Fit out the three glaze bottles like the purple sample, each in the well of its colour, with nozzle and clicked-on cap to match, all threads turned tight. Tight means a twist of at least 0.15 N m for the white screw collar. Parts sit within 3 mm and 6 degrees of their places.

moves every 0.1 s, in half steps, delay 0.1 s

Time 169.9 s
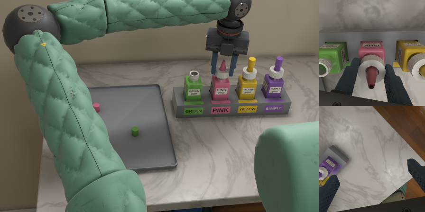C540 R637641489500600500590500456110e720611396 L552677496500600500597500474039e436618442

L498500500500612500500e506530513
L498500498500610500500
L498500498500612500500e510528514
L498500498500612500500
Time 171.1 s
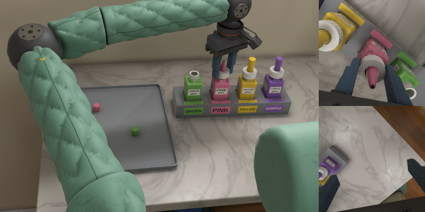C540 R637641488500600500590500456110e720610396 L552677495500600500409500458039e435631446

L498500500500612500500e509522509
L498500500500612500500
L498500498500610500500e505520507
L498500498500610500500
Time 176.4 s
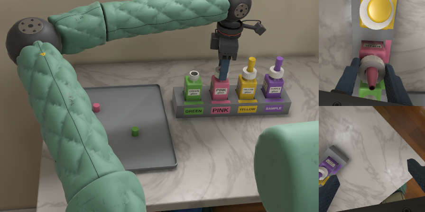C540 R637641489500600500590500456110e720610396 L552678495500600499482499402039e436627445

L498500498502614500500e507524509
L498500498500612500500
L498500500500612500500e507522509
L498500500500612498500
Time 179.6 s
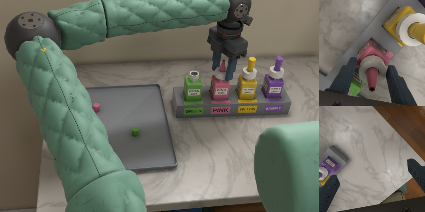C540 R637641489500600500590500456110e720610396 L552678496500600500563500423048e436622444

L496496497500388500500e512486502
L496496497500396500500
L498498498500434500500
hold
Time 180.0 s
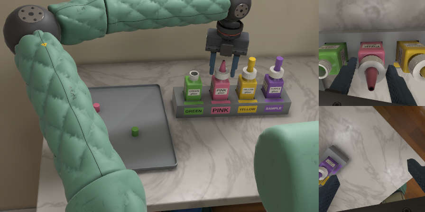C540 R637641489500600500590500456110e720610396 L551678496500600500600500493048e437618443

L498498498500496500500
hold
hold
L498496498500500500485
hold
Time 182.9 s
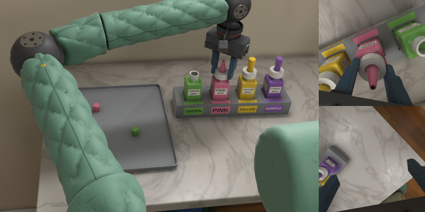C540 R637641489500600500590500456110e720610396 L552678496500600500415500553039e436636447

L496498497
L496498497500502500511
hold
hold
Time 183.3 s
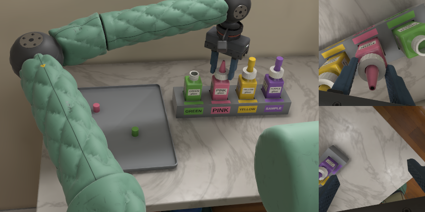C540 R637641489500600500590500456110e720610396 L551679496500600500416500554050e435636447

hold
L500494498
L500482498e508492503
L498464498500494500500
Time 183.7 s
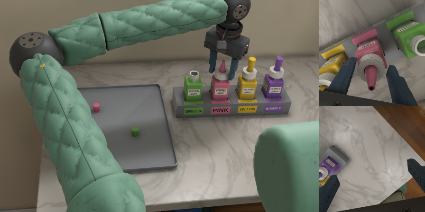C540 R637641489500600500590500456110e720610396 L551678496500600500416500555050e435636447

L498434498500468500500
L496412497500440500500
L484408496500428500500e507454493
L467430493500428500500e490460484
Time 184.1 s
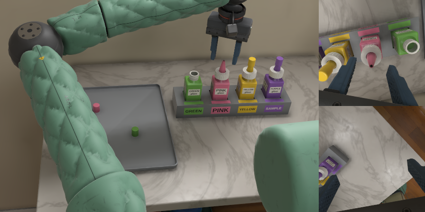C540 R637641489500600500590500456110e720610396 L551664496500600500404500528050e436629446

L441462492500420500500e465480475
L421496491500414500500e444500466
L408518491500410500500e435512461
L409526489500406500500e435514459
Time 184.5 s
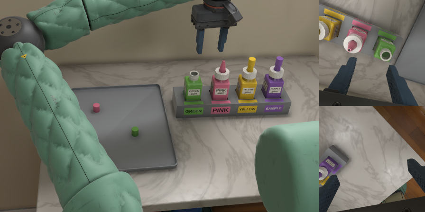C540 R637641488500600500590500456110e720610396 L538658494500600500405500468050e428623439

L413528490500406500500e439516459
L415526490500406500500e443518460
L415526490500406500500e445518458
L413528490500402500500e446518456
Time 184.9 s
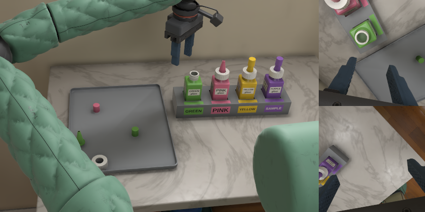C540 R637641489500600500590500456110e720610396 L519665492500600500448500415050e413626429

L413528488500406500500e450520457
L413528490500406500500e452520455
L409530489498404500500e454520453
L407530489498404500500
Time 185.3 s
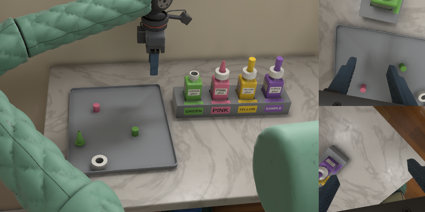C540 R637641489500600500590500456110e720610396 L500672490500600500516500401050e400629417

L401532488500404502500
L395534487500410502500
L393536487500434500500e454530439
L393540487500460500500e456528437
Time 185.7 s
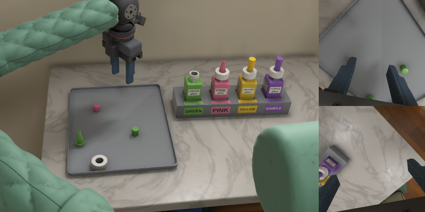C540 R636640489500600500590500456110e720610396 L478679488500600500574500433050e388635403

L417544488500484500500
L445550492
L476540497500500502500
L492528499
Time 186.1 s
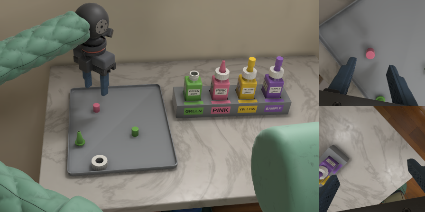C540 R636640488500600500590500456110e720611396 L462690486501600500581499442050e380641391

L502510498
hold
hold
hold
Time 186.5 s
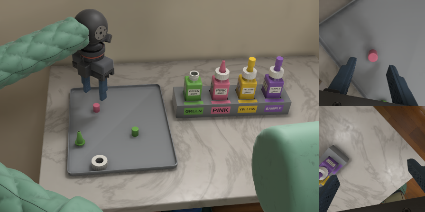C540 R637641489500600500590500456110e720611396 L462693486500600500581500442050e379643390

hold
hold
L504496499
L507496497
L507496497
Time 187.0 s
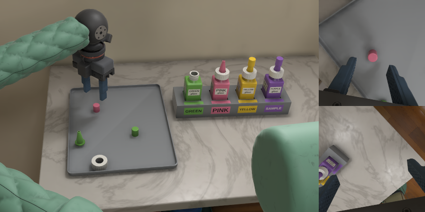C540 R636641489500600500590500456110e720611396 L462693487500600500581500442050e380643390

hold
hold
L500498498500500500484
L500510498
L500526498
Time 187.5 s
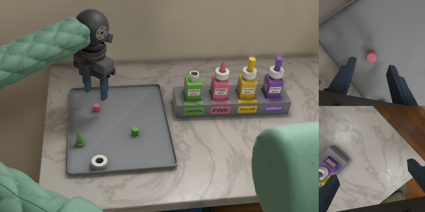C540 R636641489500600500590500456110e720611396 L462693486500600500581500442050e380643391

L500544498
L502554498
L503546496
L503528496e505504511
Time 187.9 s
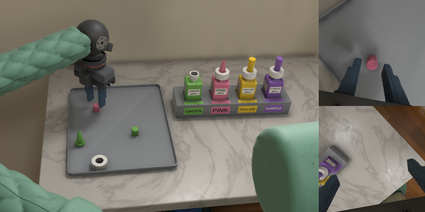C540 R636641489500600500590500456110e720611396 L462702486500600499581500442034e379645391

L500512498e505496509
hold
hold
L502494498
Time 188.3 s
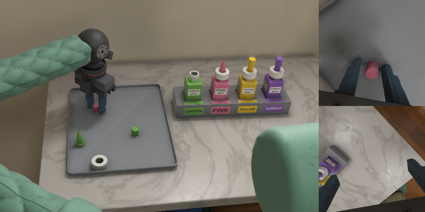C540 R637641488500600500590500456110e720611396 L462706486500600500581500442034e379646390

L502496498502500500466
hold
L501496496500500500500
hold
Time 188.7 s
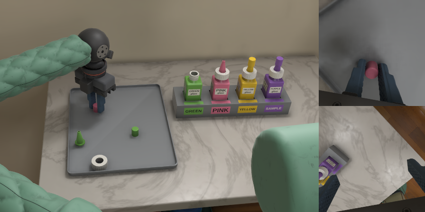C540 R636641489500600500590500456110e720611396 L462706486500600500581500442019e379646390

L502494498
L504480499
L508460499
L524430501
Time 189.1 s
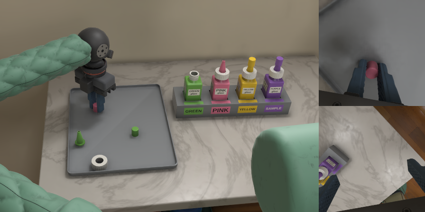C540 R636641489500600500590500456110e720611396 L462705486500600500581500442019e379645390

L546408502
L578410505e540462562
L606426509e555454581
L622440511e564454588
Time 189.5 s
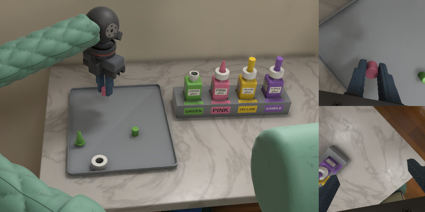C540 R637640488500600500590500456110e720611396 L472689487500600500581500442019e383640397

L626446510e572458589
L628448510e577460588
L624450509e581462584
L624448509e589462583
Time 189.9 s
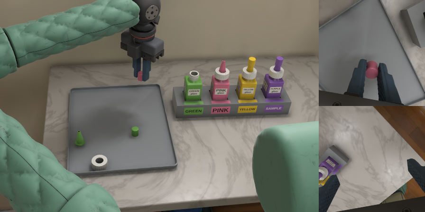C540 R637641489500600500590500456110e720611397 L498677490500600500581500442019e397630414

L626448510e594462580
L626450510e600462577
L624452509e601464571
L614454508e598470562
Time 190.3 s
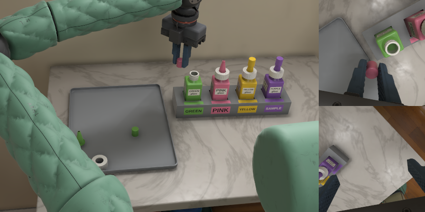C540 R637640489500600500590500456110e720610396 L524667493500600500581500442019e416621429

L606456509e597474556
L586476506e579486543
L562496503e560498535
L532512502e535508523
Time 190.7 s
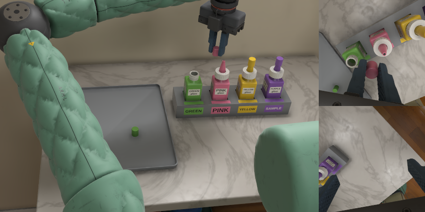C540 R637641489500600500590500456110e720610396 L547659495499600500581500442019e434614439

L512518500
L498514498
hold
hold
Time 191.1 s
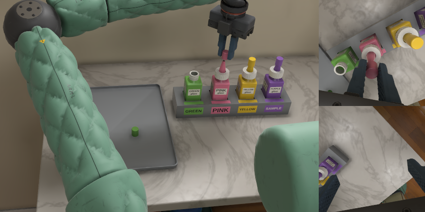C540 R637641489500600500590500456110e720610396 L552663496500600500581500442019e437615442

L498498498
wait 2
L496498497
L494498497
L494498499
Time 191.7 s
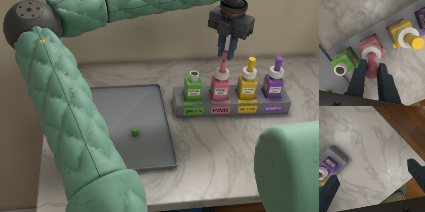C540 R637641489500600500590500456110e720610396 L552663496500600500581500442019e437615442

hold
hold
hold
L500502498
L500506498
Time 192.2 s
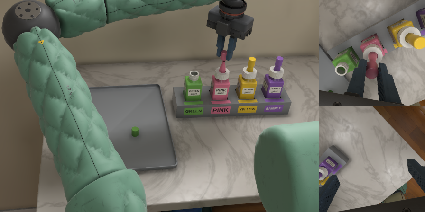C540 R637641489500600500590500456110e720610396 L551663496500600500581500442019e437615442

L500514498
L498520498
L498520498
L498516498
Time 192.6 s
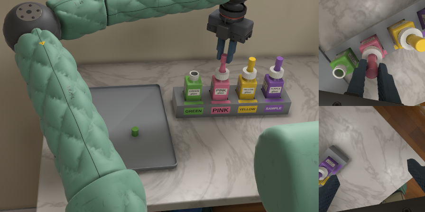C540 R637641489500600500590500456110e720610396 L552666496500600500581500442019e437617442

L498516498
L498518498
L498522498
L498526498
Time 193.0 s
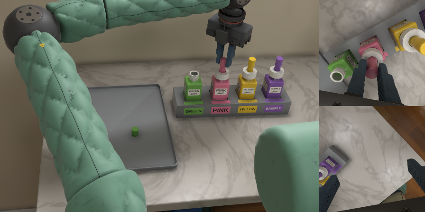C540 R637640488500600500590500456110e720610396 L552669496500600500581500442019e436618443

L498524500
hold
L498506498
L498496498
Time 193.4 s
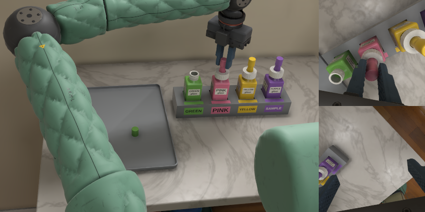C540 R637641488500600500590500456110e720611397 L552670496500600500581500442019e437619443

L498486498e510494503
L497480495
L497480495
L499486496
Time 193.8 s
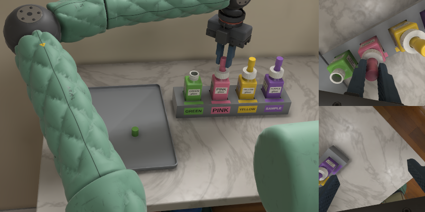C540 R637641489500600500590500456110e720610396 L552669496500600500581500442019e437617442

hold
L498496498
hold
L498498498
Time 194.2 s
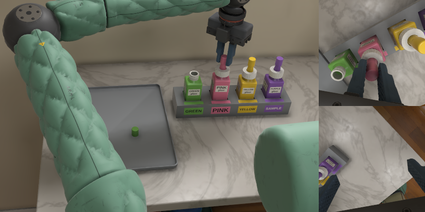C540 R637641489500600500590500456110e720610396 L552668496500600500581500442019e437617442

L498506498
L498512498
L498510498
hold
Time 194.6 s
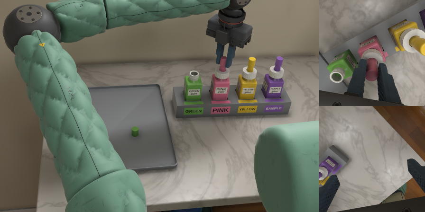C540 R637641488500600500590500456110e720610396 L552670496500600500581500442019e436618443

L498496498
hold
L498498498500500500517
hold
hold
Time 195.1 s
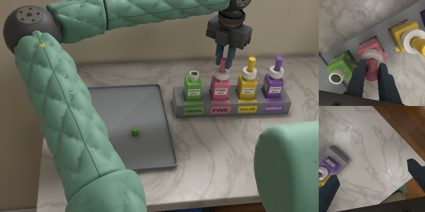C540 R637641489500600500590500456110e720610396 L552670496500600500581500442031e436618443

hold
L498494498
L498480498
L497462495
L483444492500506500500
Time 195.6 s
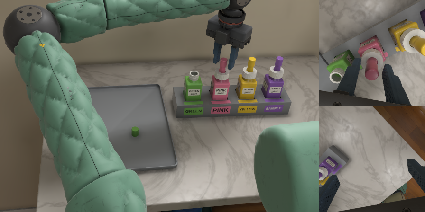C540 R637641489500600500590500456110e720610396 L552669496500600500581500442036e437618443

L466438485500510500500e482482483
L437464471500514500500
L411498457500516500500
L390524450500520500500e406538448
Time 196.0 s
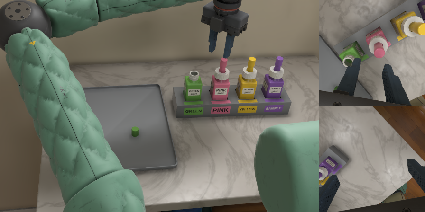C540 R637641488500600500590500456110e720610396 L545659492500600500577500436036e431614438

L382534447500522500500e403542440
L381536445500524500500e402550434
L379538444500524500500e403552426
L383536445498524500500e414548423
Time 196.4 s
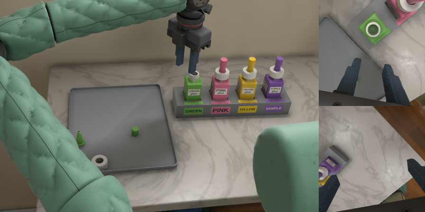C540 R637641489500600500590500456110e720611396 L521666482500600501566500425036e409623423

L385536445498524502500e417550418
L385538445500526502500e423550412
L383538445500526502500e423552402
L386536448500524500500e433552402
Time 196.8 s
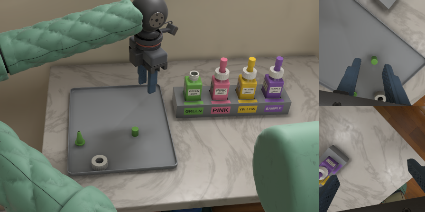C540 R637641489500600500590500456110e720611396 L495674470500600500551500414036e389633403

L385538445500524500500e438552394
L386536446500522502500
L390534448500520502500
L409536457498516500500
